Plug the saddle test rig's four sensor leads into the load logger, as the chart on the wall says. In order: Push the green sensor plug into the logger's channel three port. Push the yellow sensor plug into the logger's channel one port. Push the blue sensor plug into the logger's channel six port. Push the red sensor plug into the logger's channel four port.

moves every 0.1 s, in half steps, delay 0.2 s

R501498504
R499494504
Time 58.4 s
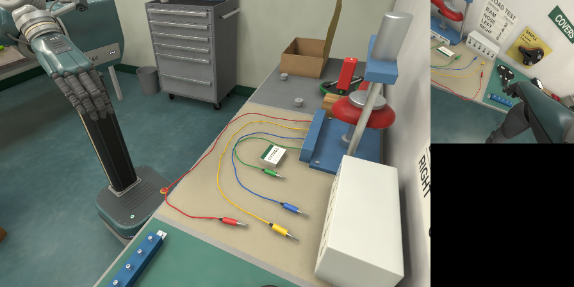C539 R434563365500600499578500437096t515488623i521606624m504606625r487607622l472604602e334496381

R498482502e498486498
R498464502e498468498
R500450502e498456498
R501444504e496456501
R501446504e496458501
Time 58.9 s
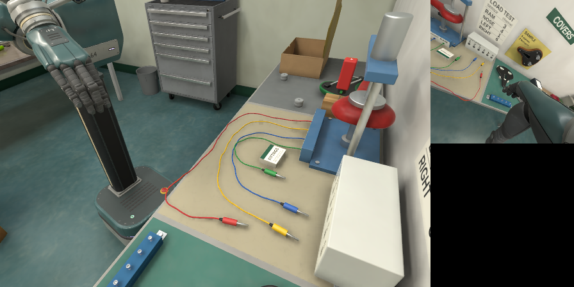C539 R434557365500600500578500437096t515488623i521606624m504606625r487607622l472604602e333490382

R501454504e498460498
R500460502e497462497
R498458502e497462497
R499458504e497460497
R499468504e499462496
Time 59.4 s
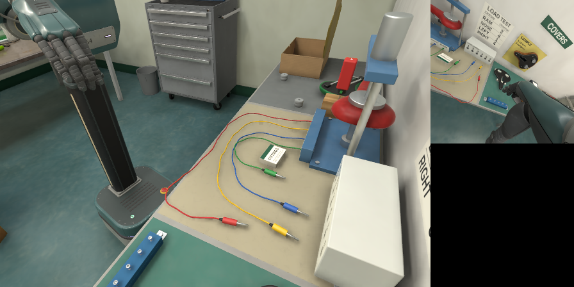C539 R434546365500600500578500437096t515488623i521606624m504606625r487607622l472604602e333481382

hold
hold
hold
hold
hold
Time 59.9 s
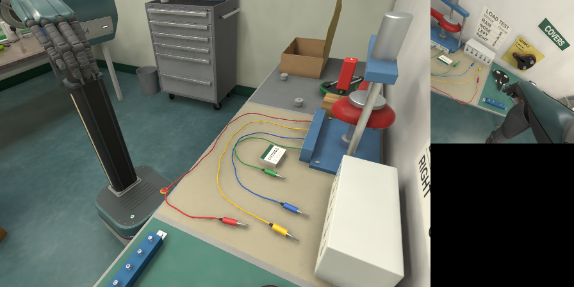C539 R434542365500600500578500437096t515488623i521606624m504606625r487607622l472604602e334474381

hold
B503503502
B511509506
B522519512
B534528518
B542536523
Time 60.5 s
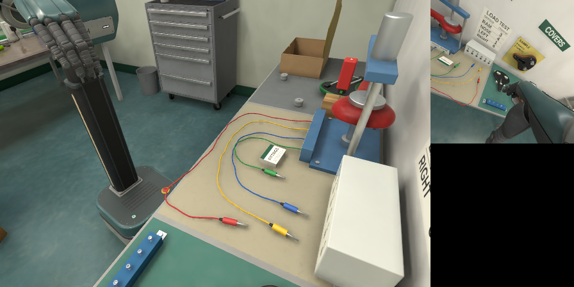C539 R437541366500600500578499438096t515488623i521606624m504606625r487607622l472604602e336474381

B548541526
B550544528
B550543527
B546540526
B540535522
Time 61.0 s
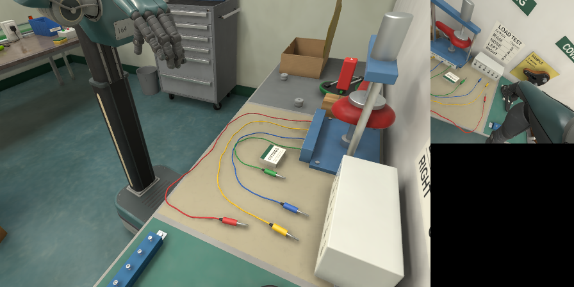C539 R477542372500600500583500445096t515488623i521606624m504606625r487607622l472604602e372473380

B532527518
B522518512
B510508506
hold
hold
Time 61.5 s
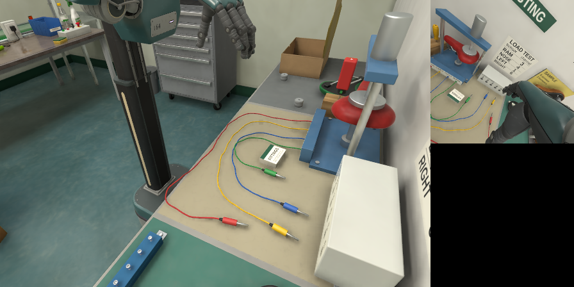C539 R507542380500600500587500450096t515488623i521606624m504606625r487607622l472604602e403474380

hold
hold
hold
hold
hold
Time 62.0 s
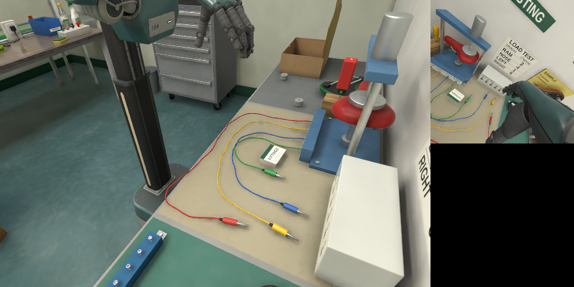C539 R506541380500600500587500450096t515488623i521606624m504606625r487607622l472604602e404474380

hold
hold
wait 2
Ri498500500m500487500r500495501
Ri496500500m500461491r500472499l501485506
Ri495500500m501443468r501440477l505454502
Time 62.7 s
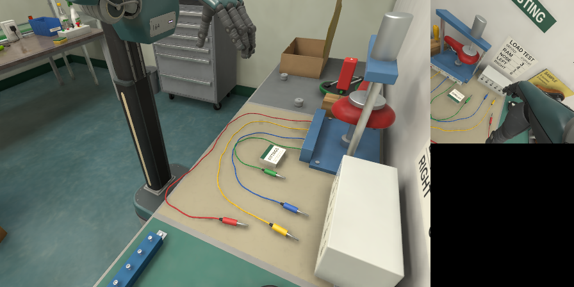C539 R506541380500600500587500450096t515488623i521606624m504606625r487607622l472604602e405474380

Rm502452453r502440452l507436478
Ri498500500m502476459r504464447l506451454
Rm501494478r502491466l504479458
Rl501499479
Rr500501497l500501493
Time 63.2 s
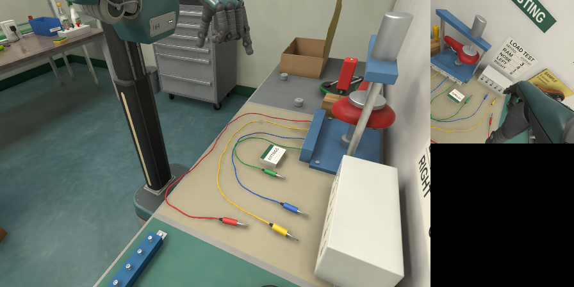C539 R506541380500600500587500450071t515488623i516604624m506544582r490540580l478540585e405474380

Rl500501497
R498500502m500500499r500500499
R496504496502502498500l501500498
R493510490502506498500l501500499
R491516487504508496500e487528483
R491518481504510496500e481538477
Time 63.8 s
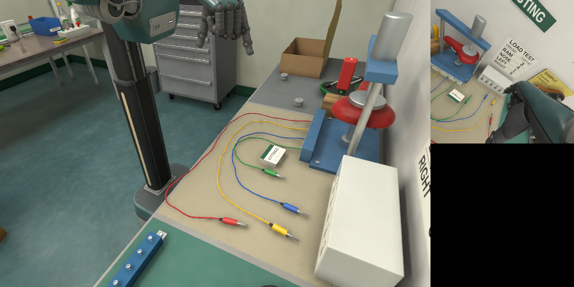C539 R506542379501600500586500449072t515488623i516605624m506544574r490540566l478539560e404475380

R486524473506512494500e474546476
R482528463504516494500e470550476
R477532459503520492500e466558476
R475536453503522492500e464566476
R473542452503524490500e462574476
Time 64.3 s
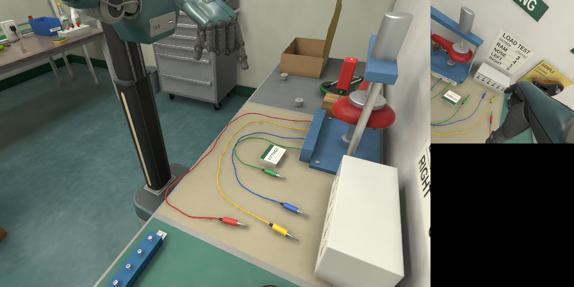C539 R503548372506600504580498440072t515488623i516605624m506544574r490540566l479539560e398486374

R471548452503526490500e463582478
R471558454503528490500e465592480
R473564458505530488500e465602484
R476570465505530488500e469610488
R480574473507532486500
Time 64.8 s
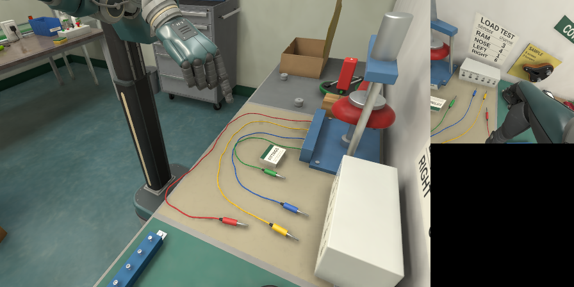C539 R497559361514599506566495426072t515488623i516605624m506544574r490540566l479539560e391502370

R485580483507532486500
R491582491507532484500e484632507
R498582500507532482500e491638515
R506580508507532480500e499638522
R513580513507532480500e508632530
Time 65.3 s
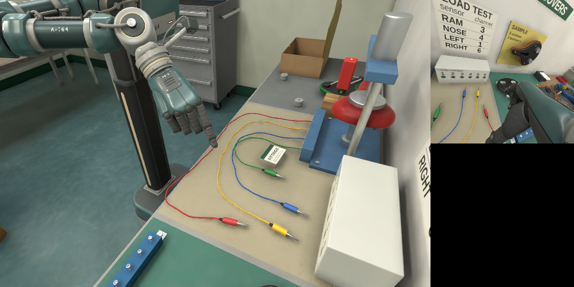C539 R493578354528596506543493410072t515488623i516605624m506544574r490540566l479539560e385530368

R519574521507532480500
R524570525507534480500
R525570518507536482500
R525572508505538486500
R526574506503540492500
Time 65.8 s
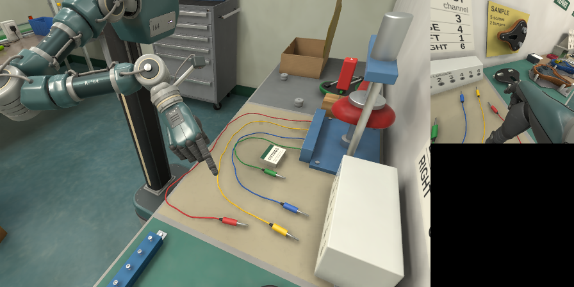C539 R497598357546589502515494401072t515488623i516605624m506544574r490540566l479539560e388564376

R529570516502538494500e560600562
R534564528502536494500e564592568
R537558540501534492500e566580570
R541546548500530492500e568566568
R544538555500526494500
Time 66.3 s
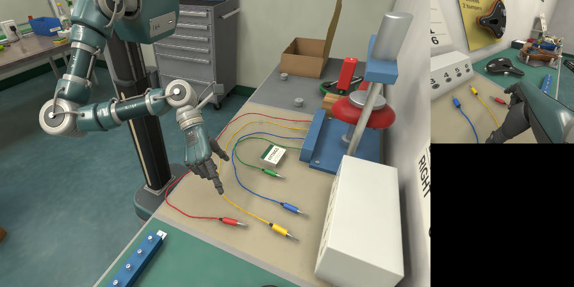C539 R505615360553584489483498402072t515488623i516605624m506544574r490540566l479539560e401590391

R546526559500524494500
R546518561498522492500
R546508563498520492500
R542502564498516494500e560526560
R540496560498514494500
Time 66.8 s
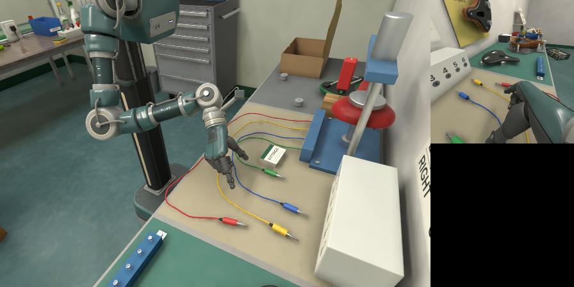C539 R516624373554581476460499408072t515488623i516605624m506544574r490540566l479539560e419603407

R536492556496512494500
R531488550496512492500
R527488542498510494500
R520490535498506494500
R516490529498504496500
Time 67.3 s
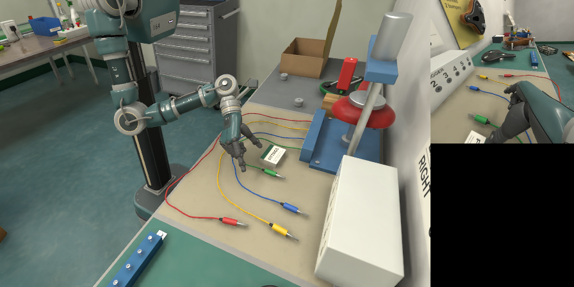C539 R526623387555577467449500414072t515488623i516605624m506544574r490540566l479539560e432608420

R509492521
R507494512498502498500
hold
hold
R498498502
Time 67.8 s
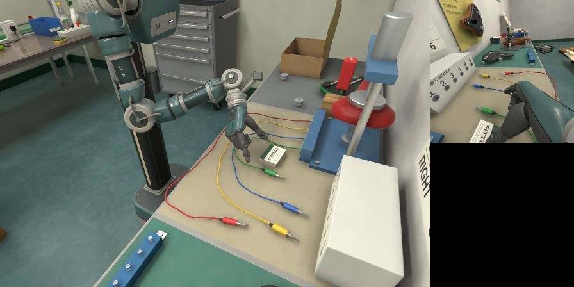C539 R530621393556574464446500416072t515488623i516605624m506544574r490540566l479539560e437608425

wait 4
R498498504
hold
hold
hold
R507512490t500504501i500497501
R514526475500498502500t500509501i499491501
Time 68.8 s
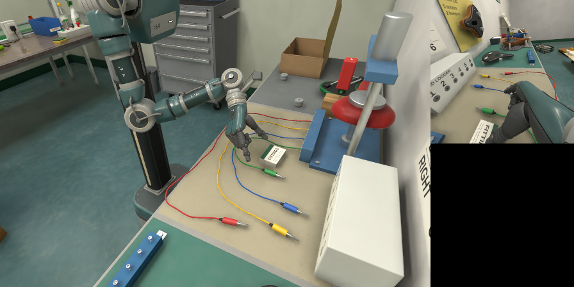C539 R530620393556574464446500416072t515488623i516605624m506544574r490540566l479539560e437609425

R518532469t500511501i499489501
R516526473500498502500t500513500i500488500
R509516485t500512500i500487500
R504504496t500513500i500487500
Rt500514500i500487500
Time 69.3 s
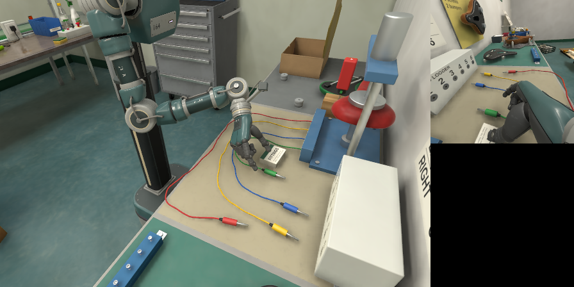C539 R533627387556575464447499415051t515502624i515592625m506544574r490540566l479539560e439608423

Rt500513500i500487500
Rt500511500i500488500
Rt500509500i500490500
Rt500507500i500496500
Rt500502500i500497500
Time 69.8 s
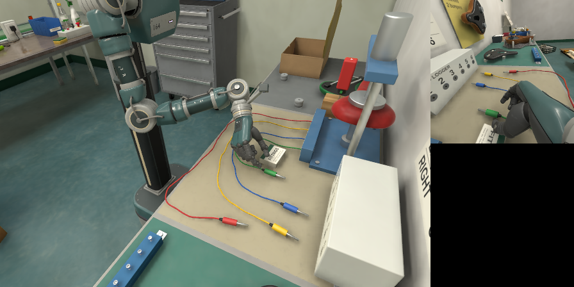C539 R534627387556575464447499415021t515521624i515571625m506544574r490540566l479539560e439608423

Ri499500500
R502504498498500500500t500504499i500493499m500500499r500500499l500500499
R507518490t500500499i500499500m500500501r501500500
R513530481t500507499i501493499m500500499r500500499
R511536479t500500501i500502501m500500501r500500501
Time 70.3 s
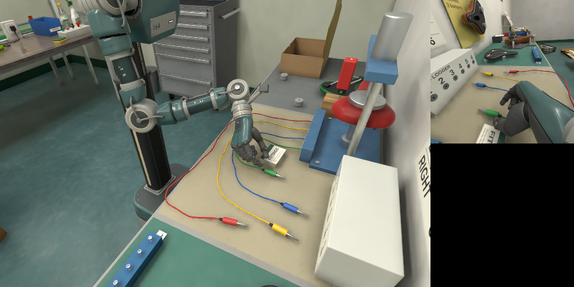C539 R534627386556575464447499415015t515525624i515566625m506544573r490540566l479539560e439608423

R505534484t500500501i500502500l500500501
R499530488
R496522492
R496512496
Rt498500500
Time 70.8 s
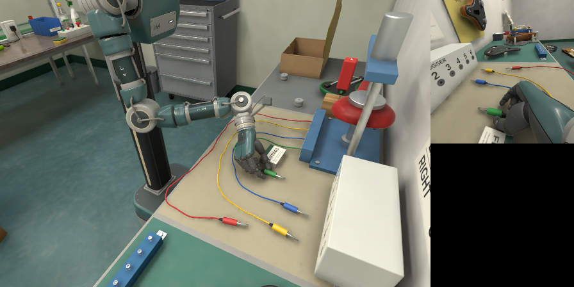C539 R536635382556575464447498415014t516526625i515567625m506544574r490540566l478539560e440607423

hold
Rt497500500i499501501
Rt497502500
R500506502t497506500i499498501
R500504502i500496500
R500502502t498507499i500495500
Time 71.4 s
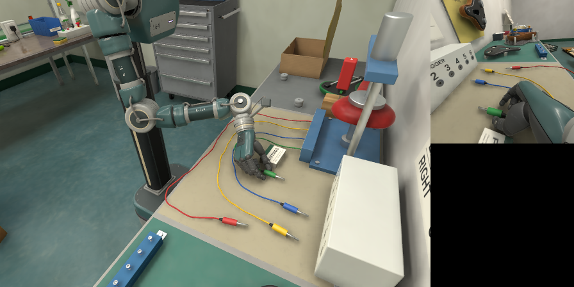C539 R536636381556574464447499415015t517525625i516566625m506544574r490540567l478539560e440607422

Rt498506500i500494500
Rt498506500i500495500
Ri500494500
Rt498503499i500497499
Rt499509497i501491497m500500498r500500498l501500498
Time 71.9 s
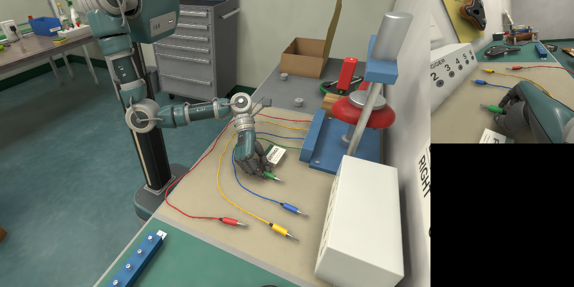C539 R536635381556575464447499415005t517532625i516561626m506544574r490540567l478539560e440607422

Rt500516494i503485494m500500497r500500497l501500497
Rt500519493i503483493
Rm500500497r500500497l501500497
Rm500500497r500500497
Rm500500497l501501497
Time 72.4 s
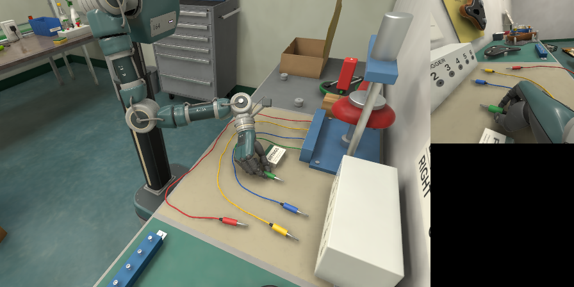C539 R536636381556575464447499415002t517534624i516559625m506544571r490540563l479539557e440607422

Rm500500497r500500497
hold
R498494502m500500497r500500497l500500498
R498476502
R505458490t500517495i502485495m500500497r500501497l500500498e511492481
R521452459500496500500t501511497i502490497m500500497l500501499e521480453
R537460426498492500500t501509498i501492498e530472438
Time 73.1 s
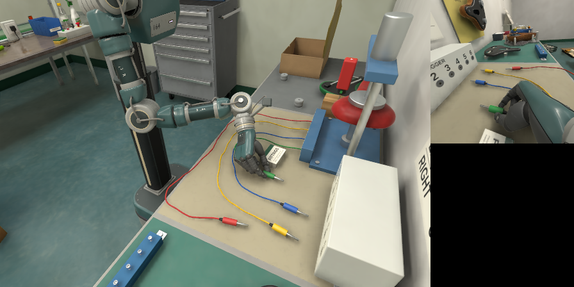C539 R536634381556575464447498415003t516534624i516559625m506544566r491540559l479540553e440607422

R546468405500490500500m500501498r499502499e534468440
R548476403500490500500t502510497i501491497l500501500e537468448
R546478409500490500500t502512496i502489496l500501499e537466454
R543484425500492500500t502513496i502487496r500501499
R539488451t502515495i502486495
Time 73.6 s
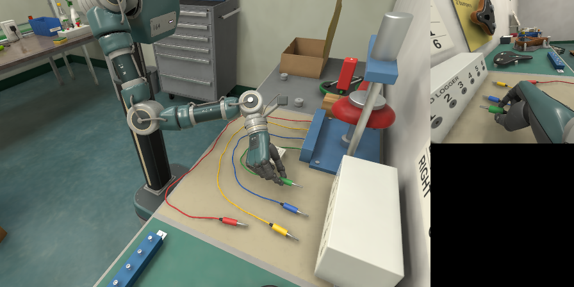C539 R545625363557575467452498412004t515534625i516559626m507545563r490542557l479541552e447601410

R531496476t503517494i503484494
R518498493t502516495i502485495
Rt502510497i502490497
Rt501508498i501492498
hold
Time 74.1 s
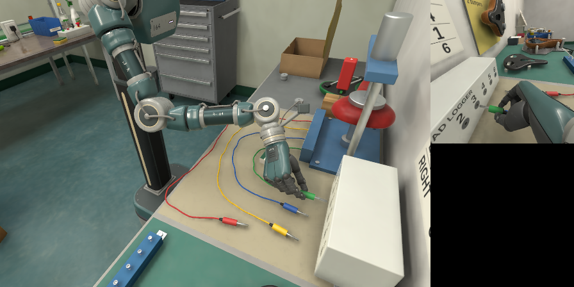C539 R554624351558575469455498411003t516534625i516559626m507545563r490543556l478542551e455595405

hold
R502500502m500500501r500500501l500500501
R508500498
R512500497
R512498495
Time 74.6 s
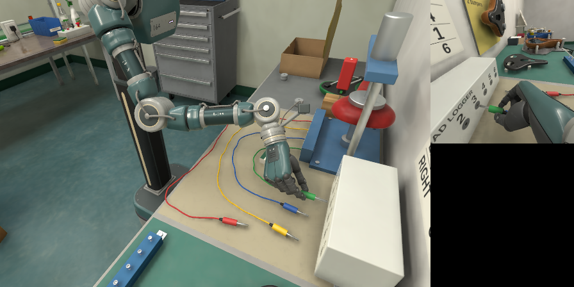C539 R554624351558575469455498411004t516533625i516559626m507545563r490543556l478542551e455595405

R512498497
R512498497
R510498499
hold
R500498502
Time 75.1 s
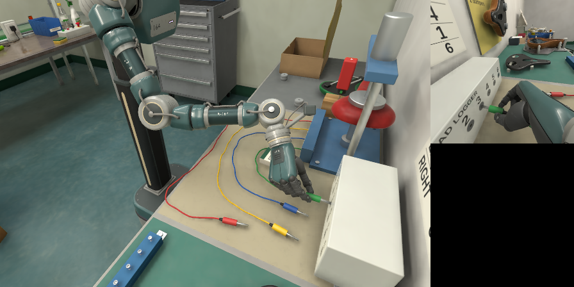C539 R557624349558575469455498411004t516533625i516559626m507545564r490543557l478542552e459594405

hold
Rt502509497
Rt503513496i502489496
R502498502t503518494i503483494
R506498500i503483493
R510496499t502518494m500500499r500500499l500500499
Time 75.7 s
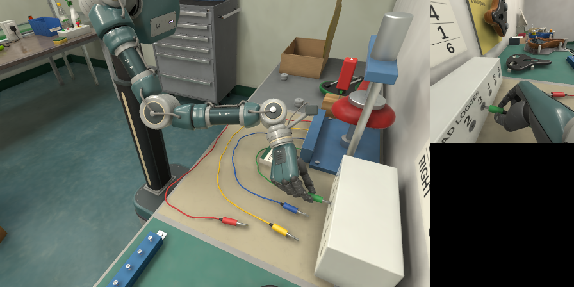C539 R558624349558575469455498411004t516534625i516559626m507545564r490543557l478542552e459593405

R512496499t503521492i504480492
R514494499t504525490i504477490
R518496497t504528488i504473488
R522496499t504531486i503469484
R524498498t505534484i504466482
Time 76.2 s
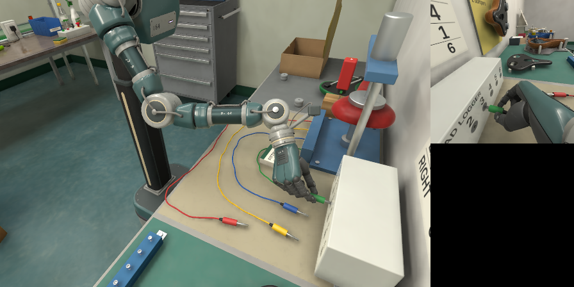C539 R559624348558576469455498411002t517535624i519559626m507545563r490542556l478542551e462592405

R528498498t507535482i506465481
R530498496i507466481
hold
hold
hold
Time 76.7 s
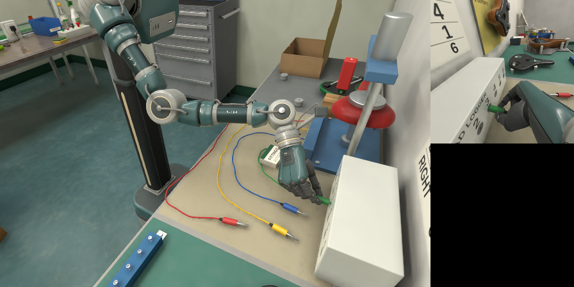C539 R562624347558576469454498411001t515536624i516559626m507545563r490542556l478542551e466590406

R502498504
R494498504t508533483
R494498504
hold
R498498506
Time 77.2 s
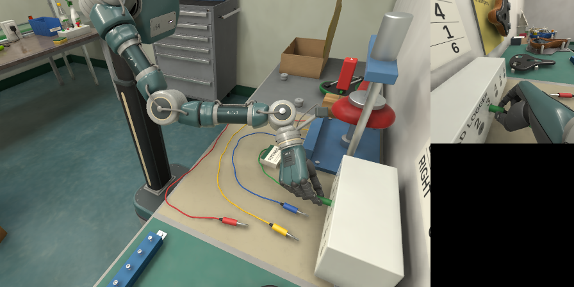C539 R562624347558575469455498411001t516536624i516559626m507545563r490542556l478542551e465590405

hold
hold
Rt503518494i503481493
Rt499500500i500499500
R498496504t500499500i500501500
Rt500499500i500501500
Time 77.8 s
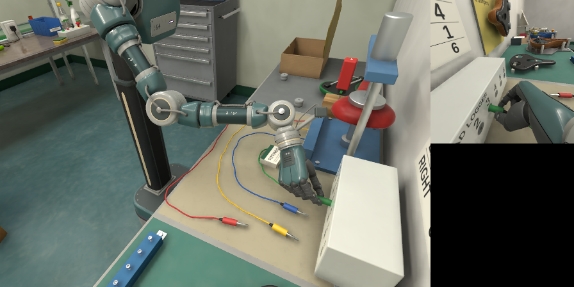C539 R562624347558575469455498411002t517535624i516560626m507545563r490542556l478542551e464591405

Rt500498499i499501499
Rt500498499i499502499
Rt499492500i499507499m500499504r500500503l501499503
Rr500499504l500499503
Ri500504500m500499508r500497504l501498506
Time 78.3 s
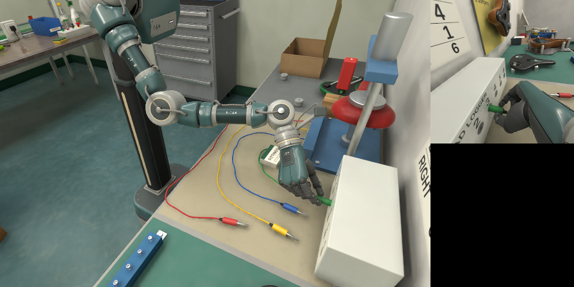C539 R562624347558575469455498411007t516533623i515563625m507545563r490542556l478542551e464591405

Rr500499505l500499504
Ri500499500m500500506l500500503
Rm500499503r500500504l500500502
R496492504m500500502
R492486506m500500502r500500502
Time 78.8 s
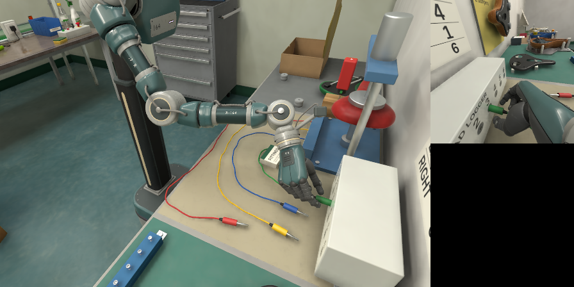C539 R562624347558575469455498411015t515526624i515569625m507544572r490541563l478540557e464591405

R478474507500502500500r500500502l501500501e481504489
R458464505500506500500
R433468490498514500500
R412490471498524500500l500499501
R405514460498528498500
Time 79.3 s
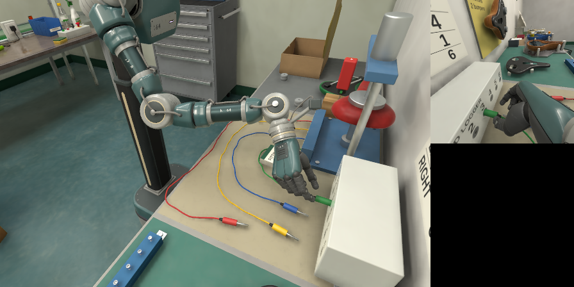C539 R556618348558575468453498412015t515526624i515568625m507543574r490540566l479540559e460592404

R411534461498522498500
R428542470498514500500e453512491
R451538481
R473526492500502500500
R488514499
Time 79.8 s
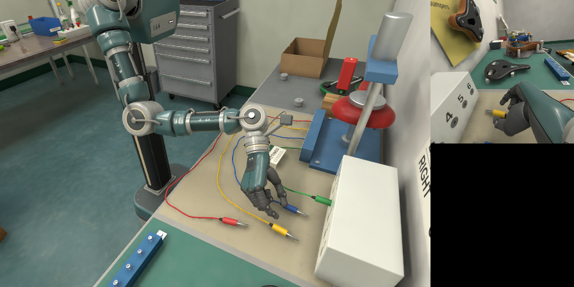C539 R535624338552574457438498421015t515526624i515568625m507543574r490540566l479539560e447597402

hold
hold
hold
R504508498
R506522494502496502500
R507532492
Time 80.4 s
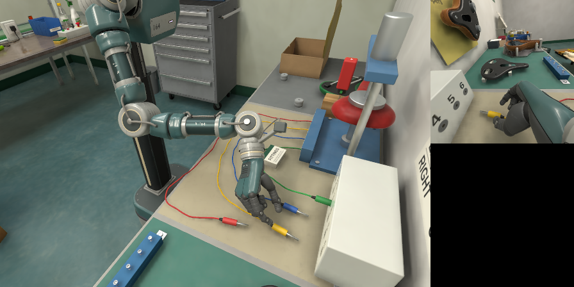C539 R533627338551574457438498422015t515526624i515568625m507543574r490540566l479539560e444597402

R505536490
R506532494500498500500
R502526498
R500512502
hold
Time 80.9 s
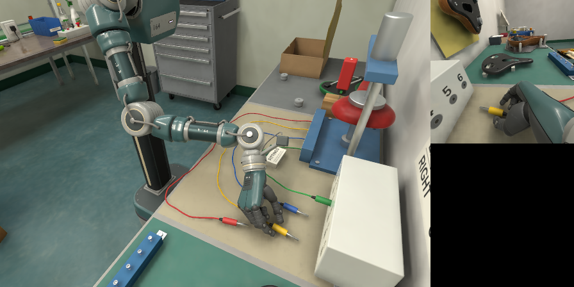C539 R535636335552575459440498420015t516526624i515568625m507543574r490540566l479539560e446597402

Rt499503500i500497500r500500499
Rt499507499i501493499m500500497r500500497l500501498
Rt499509498i501491498l501500497
Rt499512497i501488497m500500497r500500497l501501497
Rt500514496i502487496m500500497r500500497l501501497
Rt500509497i501491497m500500497
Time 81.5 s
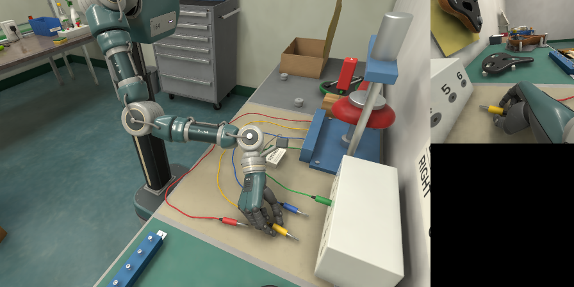C539 R535636335552575459440498420007t517531624i516562624m507543572r490540564l479539558e447597402

Rt500511497i502490497m500500497r500500497l500500498
Rt499508498i501492498m500500497r500500497l500500498
Rt499503499i500497499m500500497l500500498
R500498502t499505499i500495499m500500497r500501497l500501498
Rt499507498i501493498m500500497l500501498
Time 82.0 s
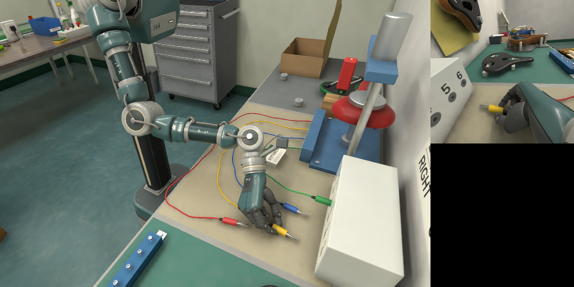C539 R535636335552575459440498420002t517534623i517560624m507543568r491540560l479540554e447597402

Rt499509497i501491497
Rt500507498i501493498m500501498r499501499l500501499
Rt499505498i500495498r499501499l500501499
Rt499502499i500499499
Rr500501499
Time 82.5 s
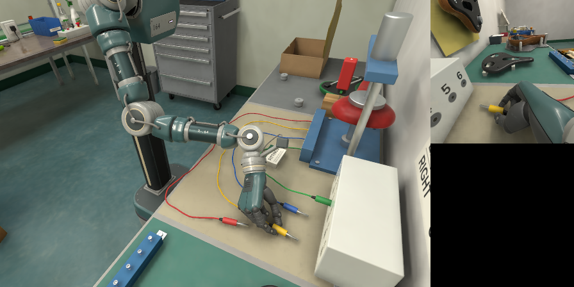C539 R535636335552575459440498420003t517534623i516560624m507544564r490541557l478541552e447597402

Rt499504499i500496499r500501500
Rt499504500
R498496502
R498480502i501496499l500500501
R500458504
R509430511500498500500t501505499i501495499
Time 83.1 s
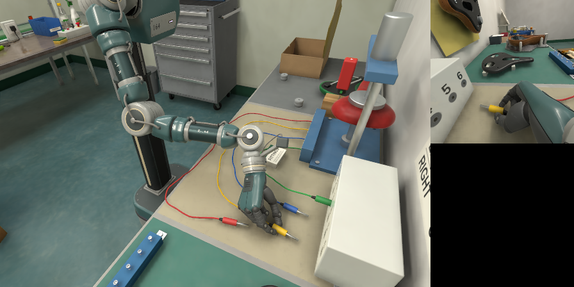C539 R535636335552575460440498420004t516533624i516561624m507544563r490543556l478542551e447597402

R516420525500496502500e511490487
R533436550500494502500e520492499
R549464575500490502500i500494499e531498516
R560486592502488500500t500507498i501492498e536504530
R562494596500486500500t500505498i500494498
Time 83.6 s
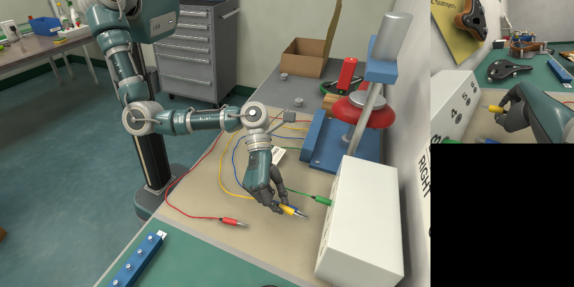C539 R541621344553576462443498418004t516534624i516561625m507544563r490543557l478542552e450596402

R562496596500486500500t500506498i501493498e538498524
R562496592500486500500i501494498e539490514
R557502579500490500500e539488516
R552512561500492500500e540490524
R542520537
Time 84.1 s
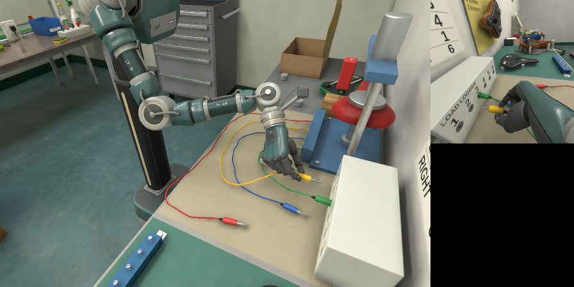C539 R555620365556576468452498412004t516534624i516560625m507544563r490543557l478542552e457596407

R531522518
R516514507
hold
R500498502
hold
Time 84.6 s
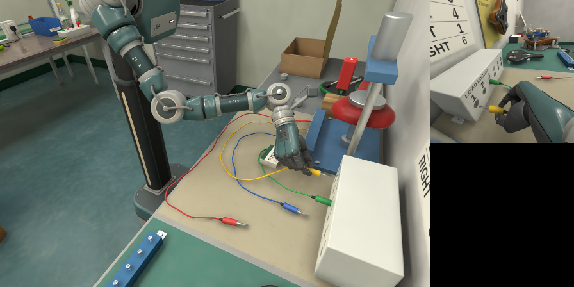C539 R564624372557576469454498411003t516534624i516560625m507544563r490543557l478542552e465594412

hold
R504498500500504500500
R508496496500508498500
R514496495
R514498495t502506499
R514498495
